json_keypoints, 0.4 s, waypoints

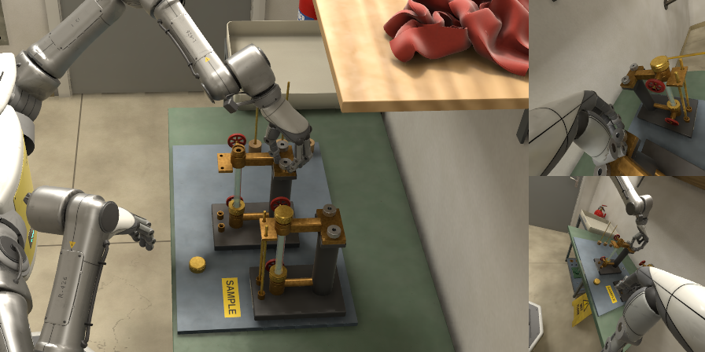R 313 -260 298, 0 0 -100, 79 61 0, 104, tips 9 -10 133, 25 112 135, 7 113 135, -11 113 131. L 683 14 253, 0 1 -100, -81 59 0, 19, tips 15 -31 133, 26 -66 135, 6 -66 135, -11 -46 61. Base. Camera 386 -1307 1472, 14 72 -68, 99 -14 5
{"right": {"points": [312.9, -260.3, 417.6, 263.8, -297.7, 297.5, 362.0, -222.6, 297.6], "thumb": [8.8, -10.0, 133.1], "index": [24.9, 112.3, 134.9], "middle": [6.5, 112.7, 135.3], "ring": [-11.4, 113.1, 131.3]}, "left": {"points": [682.3, 12.5, 372.8, 667.1, 25.0, 252.8, 698.6, 2.2, 252.7], "thumb": [15.4, -31.2, 133.4], "index": [25.5, -66.5, 135.2], "middle": [6.3, -65.9, 135.2], "ring": [-10.6, -46.5, 60.5]}, "base": [0.0, 0.0, 0.000]}

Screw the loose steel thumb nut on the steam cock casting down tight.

{"right": {"points": [312.8, -260.1, 417.5, 263.6, -297.7, 297.6, 361.9, -222.6, 297.5], "thumb": [8.8, -9.9, 133.1], "index": [24.9, 112.2, 134.9]}, "left": {"points": [683.5, 13.9, 372.9, 682.0, 26.3, 253.0, 685.5, 2.7, 252.9], "thumb": [15.1, -41.0, 130.6], "index": [24.3, -60.1, 133.5], "middle": [6.1, -57.8, 132.0], "ring": [-10.6, -45.9, 60.6]}, "base": [-0.1, 0.1, 0.000]}
